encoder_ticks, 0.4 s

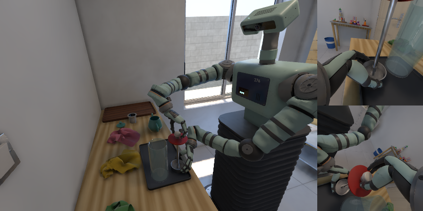R joints 84 20 -59 57 142 -102 -42, 494 47 216, 0 1 -100, -57 82 1, 38, tips 13 14 105, 18 65 105, 4 65 105. L joints 41 -1 -61 69 28 -142 -131, 493 46 25, 81 9 -58, 11 -99 0, 63, tips 13 -3 105, 17 -78 105, 3 -79 105. Torso joints 286. Base. Camera 690 562 592, -20 -90 -39, -97 24 -6
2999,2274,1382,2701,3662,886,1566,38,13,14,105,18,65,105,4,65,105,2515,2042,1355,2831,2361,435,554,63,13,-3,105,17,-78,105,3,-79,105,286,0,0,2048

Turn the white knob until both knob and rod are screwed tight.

3048,2185,1383,2529,3771,677,1441,38,13,14,105,18,65,105,4,65,105,2515,2041,1354,2831,2361,435,555,49,14,-27,102,17,-65,106,3,-68,104,286,0,0,2048
